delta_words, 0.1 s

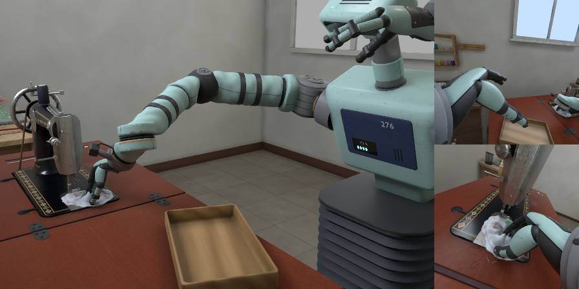R -295 372 882, -39 90 -21, -47 0 88, 19, tips 13 17 104, 13 62 105, 5 36 62. L 191 30 614, -69 56 45, 67 29 68, 81, tips 13 10 103, 18 -89 104, 3 -89 105. Camera 390, 0 27 96, 100 1 0

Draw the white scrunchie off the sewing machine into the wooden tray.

R right 0 close 6t500504500i500495500m500500500 L right 0 tipaway 0
